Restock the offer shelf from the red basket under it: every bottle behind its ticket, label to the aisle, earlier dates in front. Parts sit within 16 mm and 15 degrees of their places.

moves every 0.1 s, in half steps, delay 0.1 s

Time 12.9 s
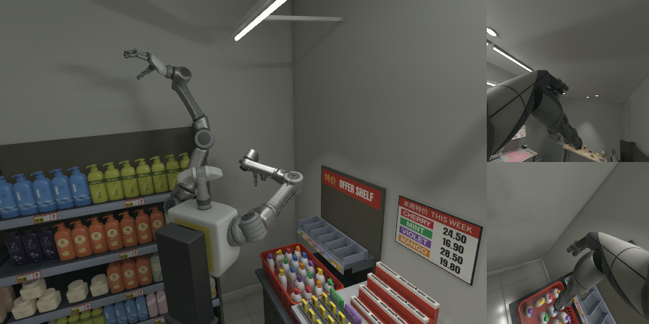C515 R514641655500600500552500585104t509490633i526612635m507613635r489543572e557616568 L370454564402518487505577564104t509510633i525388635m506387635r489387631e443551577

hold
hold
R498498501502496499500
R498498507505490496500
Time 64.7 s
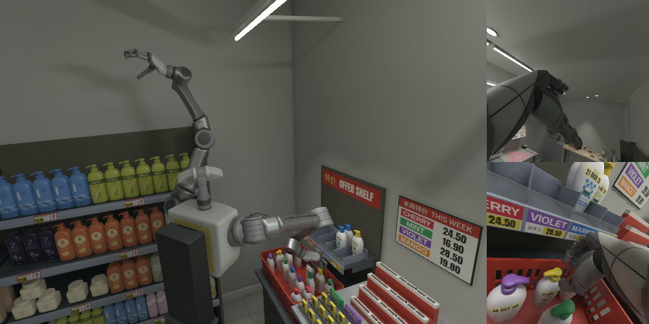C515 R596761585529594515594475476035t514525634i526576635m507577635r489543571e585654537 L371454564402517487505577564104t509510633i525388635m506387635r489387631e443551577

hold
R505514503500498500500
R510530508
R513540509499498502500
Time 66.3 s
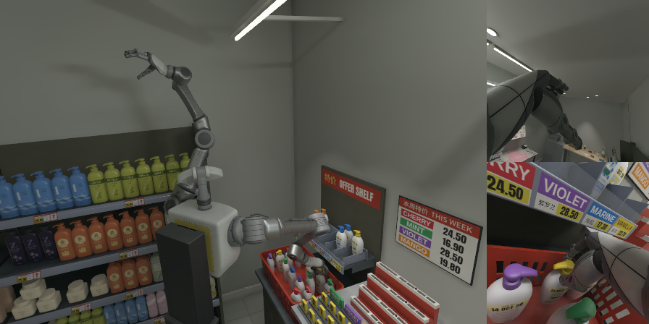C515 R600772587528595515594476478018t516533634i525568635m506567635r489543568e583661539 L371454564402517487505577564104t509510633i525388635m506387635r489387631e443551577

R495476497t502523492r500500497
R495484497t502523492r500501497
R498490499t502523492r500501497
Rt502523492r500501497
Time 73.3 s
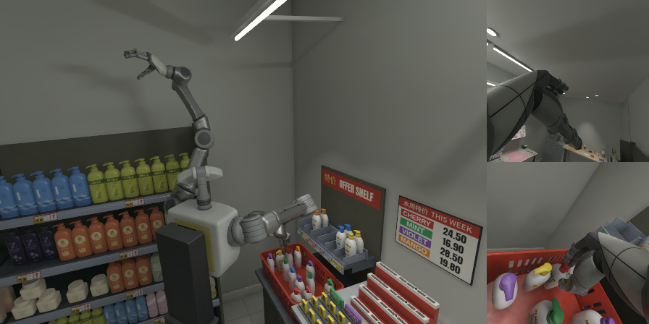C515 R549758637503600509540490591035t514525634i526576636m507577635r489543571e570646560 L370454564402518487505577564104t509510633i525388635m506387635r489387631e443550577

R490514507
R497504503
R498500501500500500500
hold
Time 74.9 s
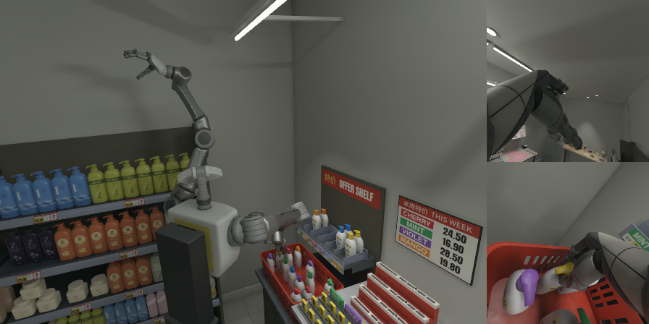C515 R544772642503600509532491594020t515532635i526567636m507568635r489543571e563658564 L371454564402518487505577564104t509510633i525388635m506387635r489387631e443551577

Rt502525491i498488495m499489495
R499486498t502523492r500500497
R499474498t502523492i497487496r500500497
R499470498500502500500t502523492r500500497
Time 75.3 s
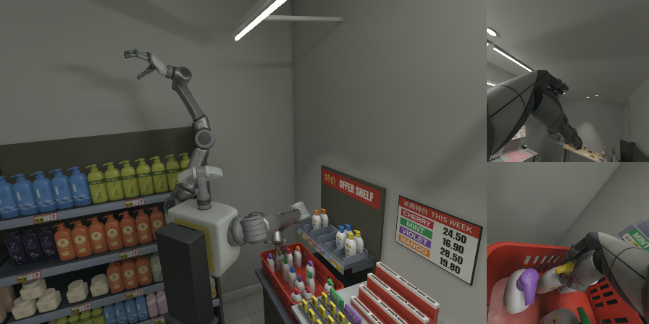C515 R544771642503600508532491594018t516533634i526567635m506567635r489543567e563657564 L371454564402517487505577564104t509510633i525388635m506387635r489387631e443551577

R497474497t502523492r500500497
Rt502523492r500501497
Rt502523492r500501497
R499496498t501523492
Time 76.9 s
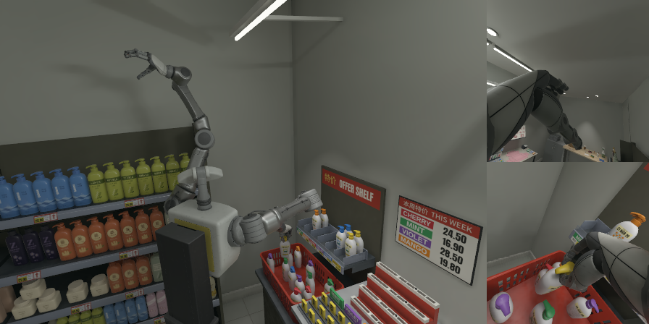C515 R556734628504599516571486569018t516533634i525567635m506567635r489547560e578632551 L371454564402517487505577564104t509510633i525388635m506387635r489387631e443551577

R567416421495546497500t500523492
R570424414493546498500t500523492
R571428410491546496500t500523492
R569432406489544499500t499523492
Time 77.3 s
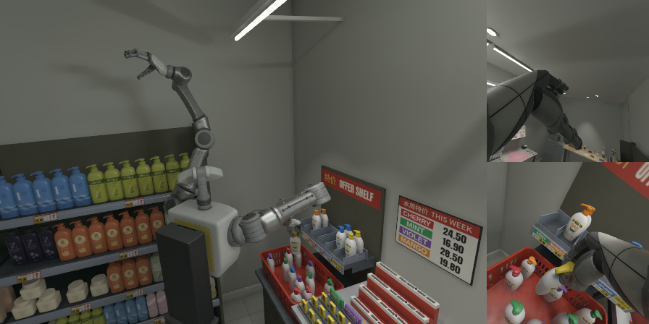C515 R570718611510599510589486544018t516533634i525567635m506567635r489547560e584620538 L371454564402517487505577564104t509510633i525388635m506387635r489387631e443551577

R569432404489544499500t499523492
R571436406489544499500t499523492
R573436405488544501500t499523492
R575438404488544503500t499523492e514464423
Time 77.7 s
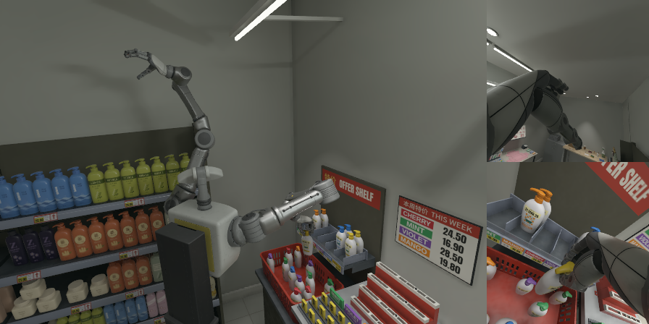C515 R585705591511599501598489515018t516533634i525567635m506567635r489547560e589612522 L371454564402517487505577564104t509510633i525388635m506387635r489387631e443551577

R578438406490542503500t499523492e512468422
R583442411492544502500t499523492e510476423
R591446415494546502500t499523492e508484425
R597454430498542501500t498523492e506494438
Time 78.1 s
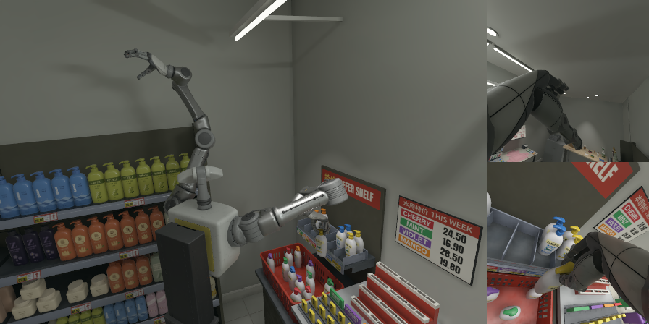C515 R603694572508599493598491485018t516533634i525567635m506567635r489547560e591606505 L371454564402517487505577564104t509510633i525388635m506387635r489387631e443551577

R601466451504538499500t498523492e505500457
R594482472505532496500t498523492
R578498491507524494500t498523492
R552516500507514494500t498523492
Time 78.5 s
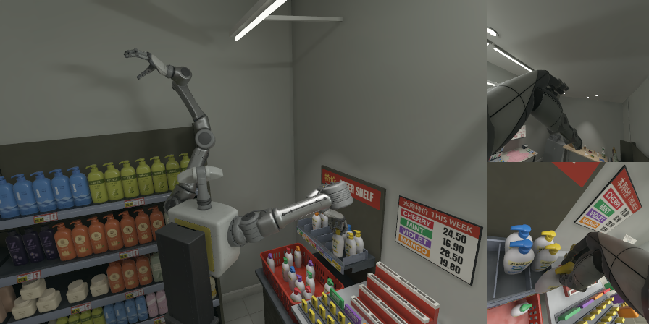C515 R622691565507600495592492462018t516533634i525567635m506567635r489547560e592607498 L371454564402517487505577564104t509510633i525388635m506387635r489387631e444551577

R525532501503506497500t498523492
R506538500501502498500t498523492
R495534497t498523492
R491522496t497523492
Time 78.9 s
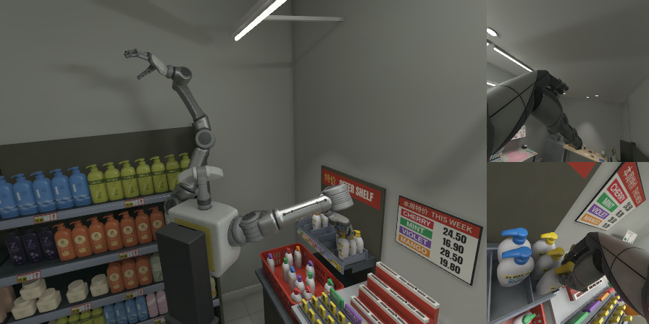C515 R626699566508600496591491459018t516533634i525567635m506567635r489547560e593611501 L371454564402517487505577564104t509510633i525388635m506387635r489387631e443551577

R491514498t497523492
R494506500t497523492
Rt497523492
Rt497523492
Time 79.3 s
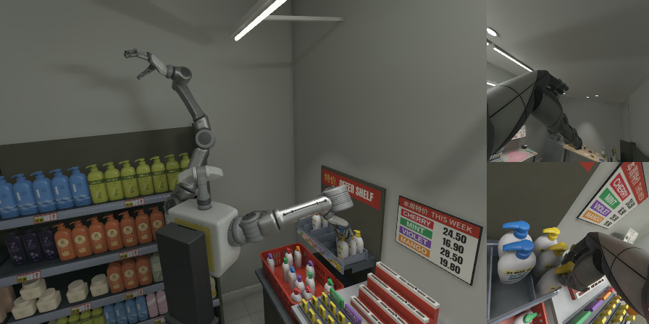C515 R625701566508600496591491459017t516533634i525567635m506567635r489547560e593612501 L371454564402517487505577564104t509510633i525388635m506387635r489387631e444551577

Rt497523492
Rt497523492
Rt498512497i499494498m500495498
Rt500499500i500499500m500499500
Ri500501500m500501500
hold
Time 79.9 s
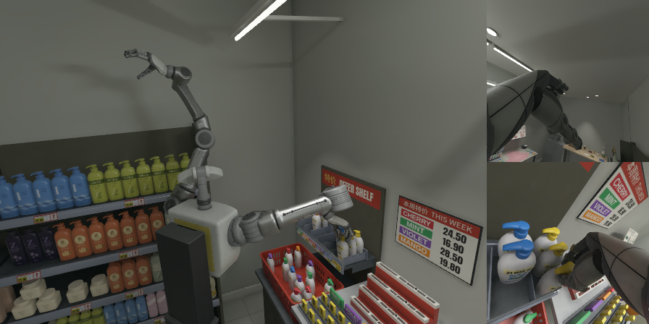C515 R625701566508600496591491459020t515531634i526567636m506567635r489547560e593612501 L371454564402517487505577564104t509510633i525388635m506387635r489387631e444551577

Rt500500499i500501500m500501500
Rt500499500i500501500m500501500
R496496499t499496500i500505500m500505500
R496494499t499494500i500509499m500509500r500498505
R498482499t499495500i500507500m501508500
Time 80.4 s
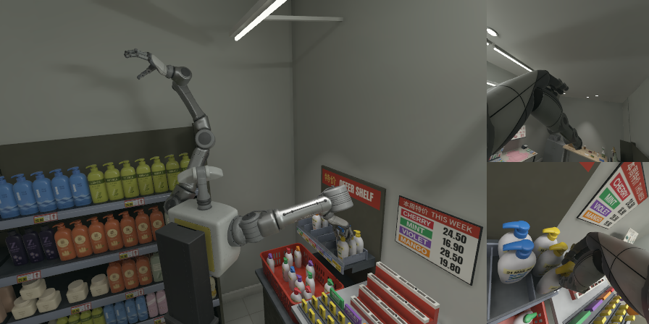C515 R625701566508600496591491459029t515527634i526573635m506573635r489546561e593612501 L371454564402517487505577564104t509510633i525388635m506387635r489387631e444551577

R498466499t500498500i500503500m501503500r500499506
R496450499r500499506
R493440498500502500500r500499505
R482450495500508500500r500499504
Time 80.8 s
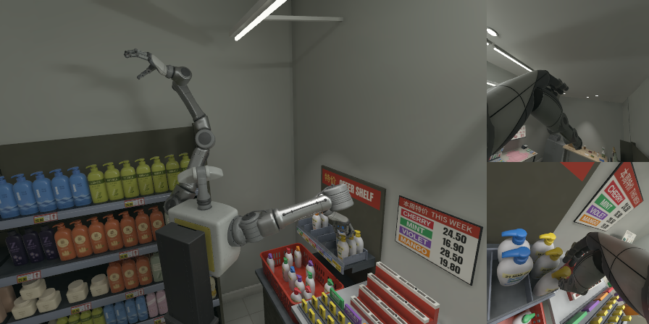C515 R625692565508600497591491459035t514525634i526576635m507577635r489544569e592609498 L371454564402517487505577564104t509510633i525388635m506387635r489387631e444551577

R466476491499518498500
R446510486499530498500e496500532
R426538481498544501500
R413560478498552501500
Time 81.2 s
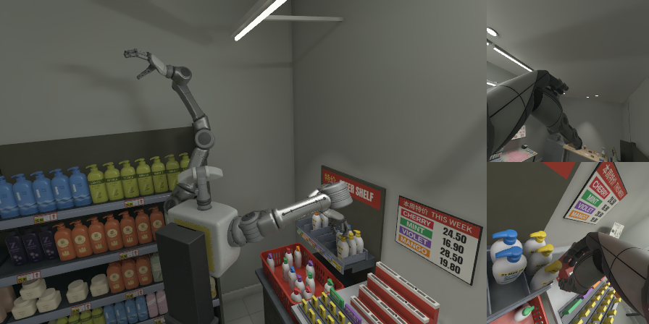C515 R615693563508600495580490441035t514525634i526576635m507577635r489544571e592608503 L371454564402517487505577564104t509510633i525388635m506387635r489387631e443551577

R405578479498556501500
R407588478498558501500
R409592478498558501500
R411592479501558502500
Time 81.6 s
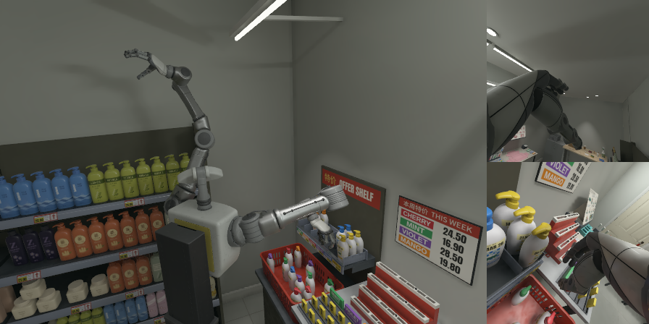C515 R596710558506599491551489414035t514525634i526576635m507577635r489544571e593619514 L371454564402517487505577564104t509510633i525388635m506387635r489387631e443551577

R411596479501556502500
R413598478501556502500e499576535
R417598477501556502500e496576532
R419600479501554502500
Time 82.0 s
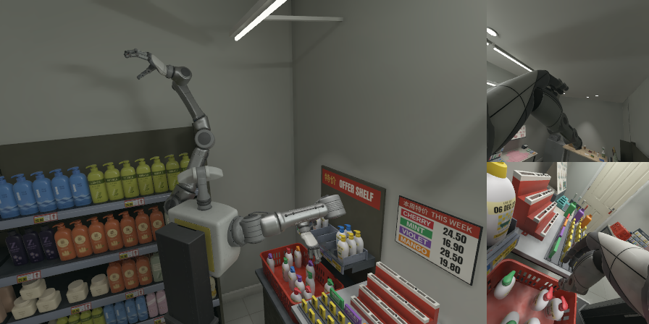C515 R579730555503599490513490401035t514525634i526576635m507577635r489544571e593634521 L371454564402518487505577564104t509510633i525388635m506387635r489387631e444550577

R419602479502554501500
R424598482502550501500
R436590485502544501500
R449574489502536501500
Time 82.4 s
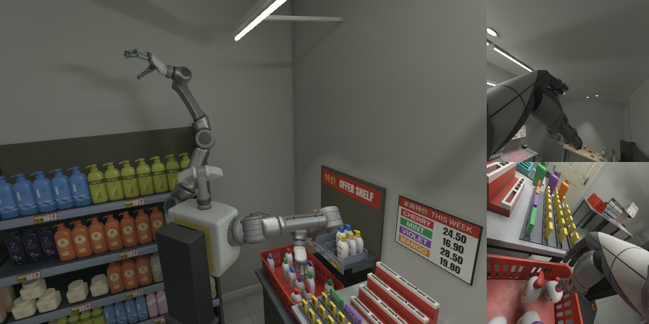C515 R564750551499600490479490403035t514525634i526576635m507577635r489544571e592650523 L371454564402517487505577564104t509510633i525388635m506387635r489387631e444550577

R463558494502526501500
R476540496502518501500
R485524498502510501500
R491512498
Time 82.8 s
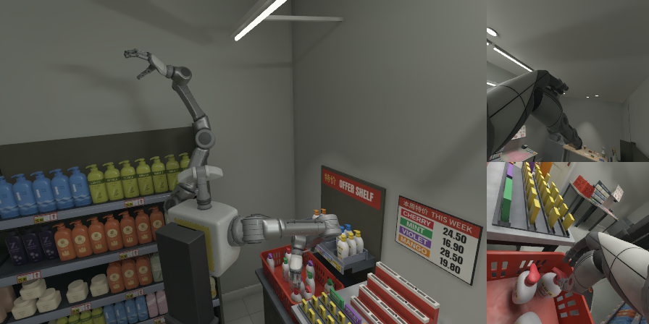C515 R559759551497600492465491407035t514525634i526576635m507577635r489544571e591658522 L371454564402517487505577564104t509510633i525388635m506387635r489387631e444550577

R496504499500502500500
hold
hold
hold
R493514498500504500500
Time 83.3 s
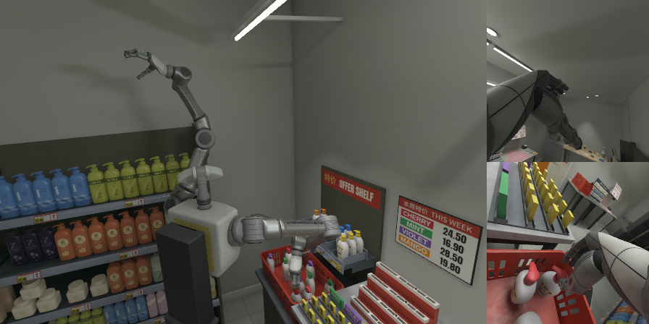C515 R558760551497600492464491407035t514525634i526576635m507577635r489544571e591658522 L371454564402517487505577564104t509510633i525388635m506387635r489387631e444550577

R489532497500508500500
R487542497502510499500
R489540499t500501500i500498500m500499500
R493534498500504500500t501504500i500495500m500495500
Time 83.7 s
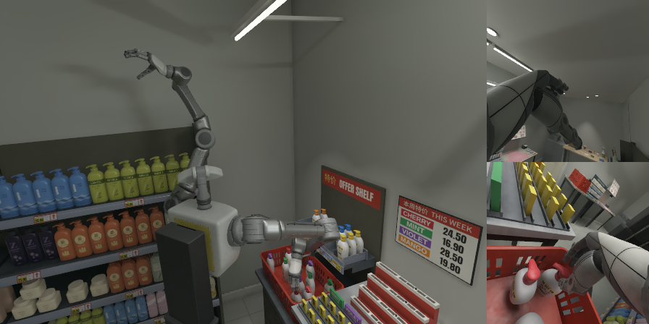C515 R557767550496600492459491409035t514525634i526576635m507576635r489544571e589664523 L371454564402517487505577564104t509510633i525388635m506387635r489387631e444550577

R495526497t501508500i500491500m500492500
R496516499t502510500i500495500m500490500
R498508499t501503500i500494500m500496500
R498504499t500499500i500499500m500501500
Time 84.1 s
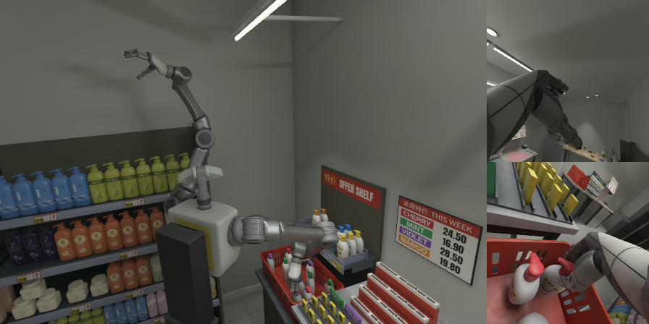C515 R556772550496600492458491410021t515532634i526569636m507569635r489544571e588667523 L371454564402517487505577564104t509510633i525388635m506387635r489387631e444550577

Rt500508497i499495498m500497498r500500499
Rt502518494i498492497m499493497r500500497
R498496499t501517495
R498484499t501515496i499492498m500493498r500500497
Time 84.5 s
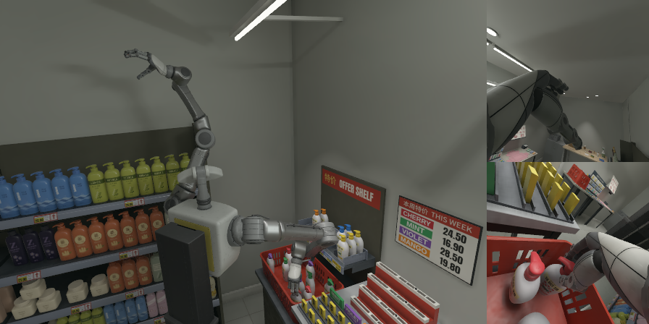C515 R556773550496600492458491410019t516533633i525567635m506568635r489544569e588668523 L371454564402517487505577564104t509510633i525388635m506387635r489387631e444551577

R498474501t501515496r500500497
R498472501502498499500t501517495i499491497m500492497r500500497
R498478501t501520494i498490497m499491496r500500497
R498486501t502522492i498489496m499489495r500501497
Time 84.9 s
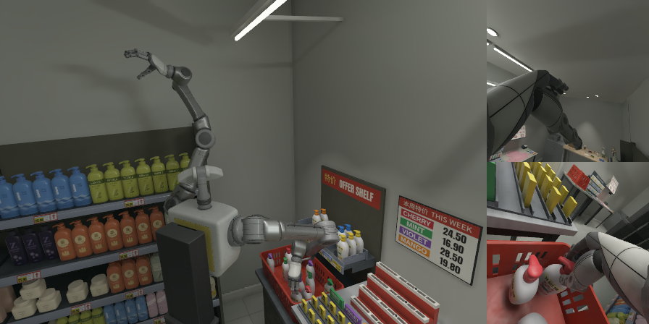C515 R556769550496600493459492409018t516533634i526567635m507568635r489544566e589665522 L371454564402517487505577564104t509510633i525388635m506387635r489387631e444550577

Rt502522492r500501497
Rt502523492i498487496m500489496r500501497
Rt501522492
R496492501498498501500t501522492r500501498
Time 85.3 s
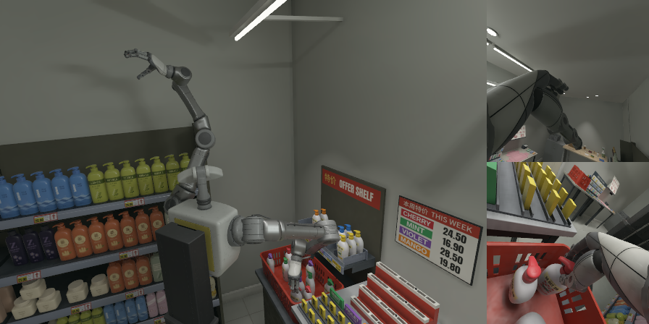C515 R556768550496600493459492409018t516533634i525567635m507568635r489545562e589664522 L371454564402517487505577564104t509510633i525388635m506387635r489387631e444550577

R497474505498492501500t501523492
R499450513501484502500t501523492i498488496r500501499
R501420527501468504500t501523492e502446531
R505400540499454504500t501523492
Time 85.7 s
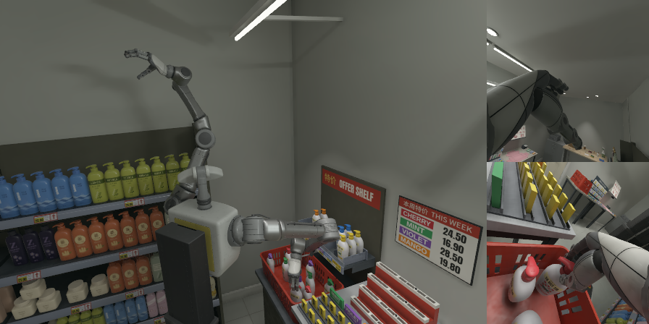C515 R557762552496600492467491406018t516533634i525567635m507568635r489546560e590658525 L371454564402517487505577564104t509510633i525388635m506387635r489387631e444551577

R509388549499444504500t501523492
R515384556499440502500t501523492
R523388562498438501500t501523492
R529394567499436498500t501523492
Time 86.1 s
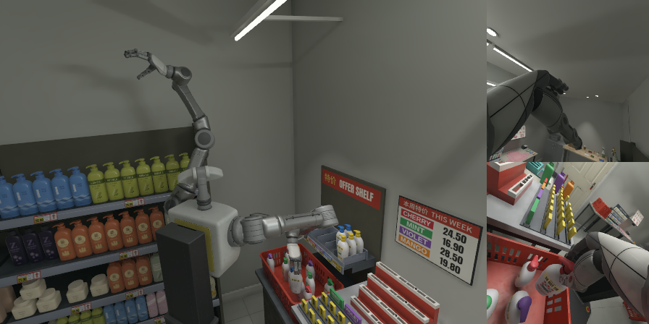C515 R560739563496599491507491401018t516533634i525567635m507568635r489546560e588642534 L371454564402517487505577564104t509510633i525388635m506387635r489387631e443551577

R536400571501436498500t501523492
R542404576503436497500t501523492
R545410579505436496500t501523492e478426527
R547414580507436496500t501523492e480428518
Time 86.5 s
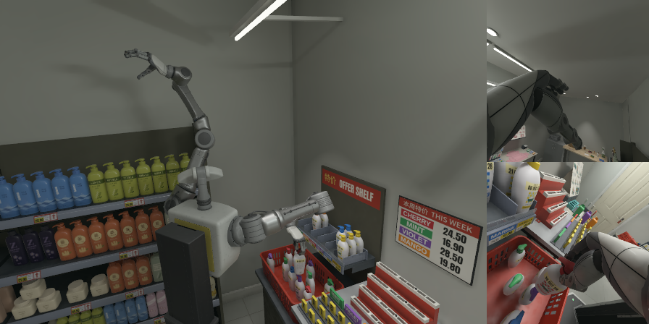C515 R568720578501600492550492414018t516533634i525567635m507568635r489546560e584627540 L371454564402517487505577564104t509510633i525388635m506387635r489387631e443551577

R552418583507436496500t501523492e485436506
R556422584510436497500t501523492e490442494
R561426585510436499500t501523492e494448487
R565430584508436500500t501522492
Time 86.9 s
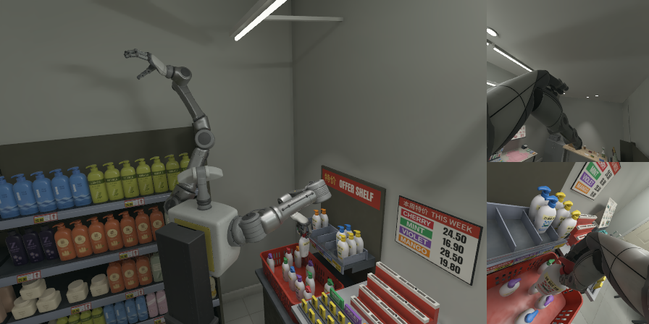C515 R580704595504600499583496445017t516533634i525566635m507568635r489546560e582614539 L371454564402517487505577564104t509510633i525388635m506387635r489387631e443551577

R570436582508434500500t500522492
R576444581508432500500t500522492m500488494
R586454578506432498500t500522492i499492497m500487494
R593466572503432497500t500522492
